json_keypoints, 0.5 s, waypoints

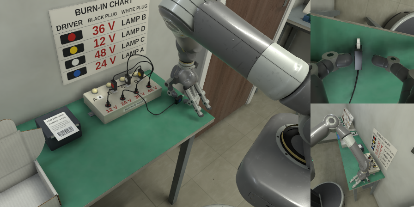R 530 -212 16, -4 1 -100, -100 3 4, 34, tips 0 -30 158, 30 125 157, 0 28 160, -30 124 158. Base. Camera 137 560 754, 42 -61 -67, -78 -62 8
{"arm": {"points": [534.5, -213.0, 136.1, 557.4, -212.7, 15.1, 503.0, -211.2, 17.1], "thumb": [0.0, -30.3, 157.8], "index": [30.3, 125.0, 156.7], "middle": [0.0, 27.5, 160.0], "ring": [-30.3, 123.9, 157.8]}, "base": [0.0, 0.0, 0.000]}

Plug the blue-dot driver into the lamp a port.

{"arm": {"points": [515.3, -212.2, 137.1, 538.7, -212.0, 16.3, 483.9, -210.5, 18.1], "thumb": [0.0, -30.9, 158.4], "index": [30.3, 125.4, 156.6], "middle": [0.0, 27.8, 160.2], "ring": [-30.3, 124.2, 157.0]}}
